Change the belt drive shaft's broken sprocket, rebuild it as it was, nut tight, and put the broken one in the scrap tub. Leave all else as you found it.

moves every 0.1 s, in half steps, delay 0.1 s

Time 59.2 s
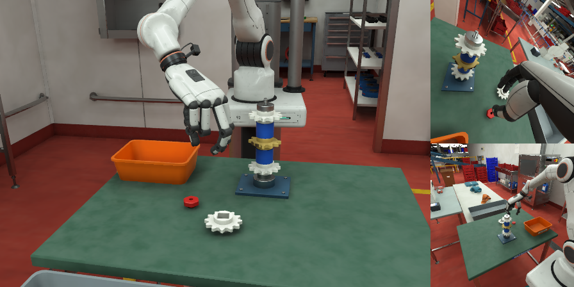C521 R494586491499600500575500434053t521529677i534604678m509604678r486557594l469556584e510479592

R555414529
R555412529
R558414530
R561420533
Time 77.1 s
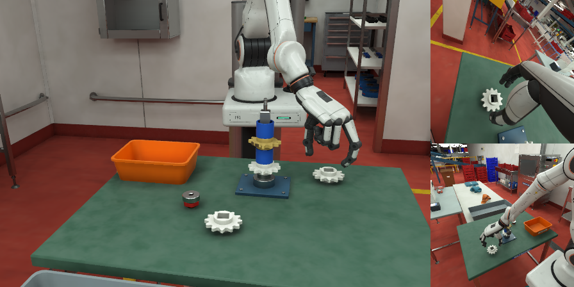C521 R575607519500600499575499434089t521511677i534621678m509621678r486557594l470555584e536470606

R455406491t500511500i500488500m500488500
R446408488t500510500i500495500m500490500
R444412490t500502500i500495500m500495500
R444410488t500502500i500496500m500497500
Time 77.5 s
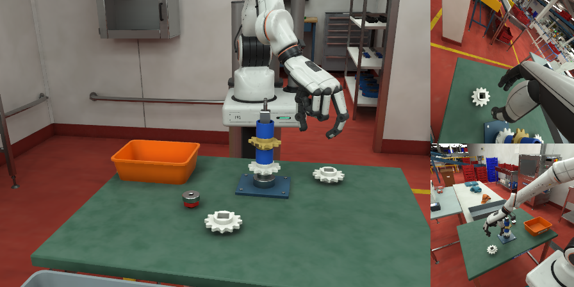C521 R565587517500600499575499434062t521524677i534609678m509607678r486557594l470555584e533466620

R444410488t500503500
R444412490t501505500m500497500r500500499
R444412490t500501500m500499500r500499500
R444412488t500501500
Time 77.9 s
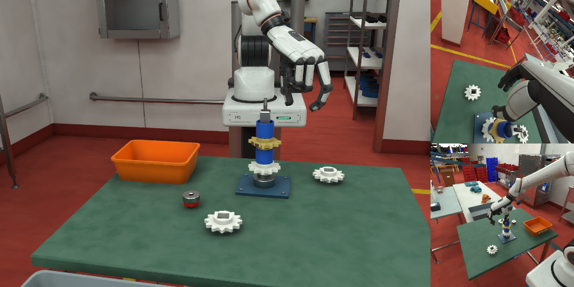C521 R553568515500600499575499434056t522528677i534605678m509604678r486557593l470555584e532465628

R439424486m500501500r500500501
R431438486
R426470486
R428504485
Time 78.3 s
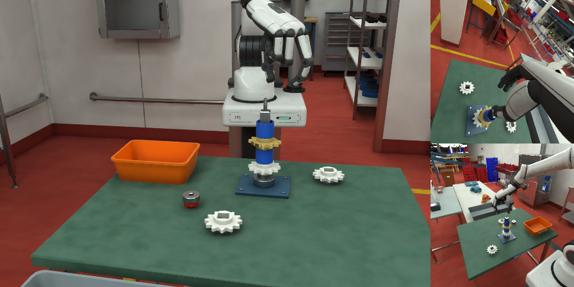C521 R540553512500600499575499434056t521528677i534605678m509605678r486557594l470555584e532465629

R448540489
R472564496
R490586501
R496596501
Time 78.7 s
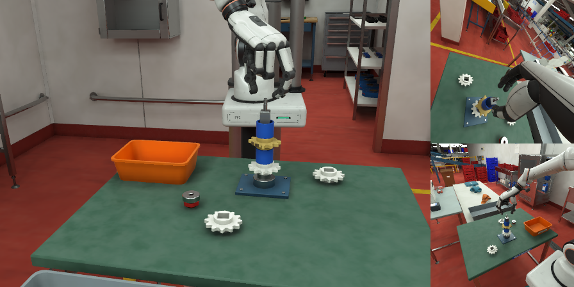C521 R530563510500600500575500434056t521528677i534605678m509605678r486557594l470555584e529466622

R501586502
R501568502
R499548503
R499534503
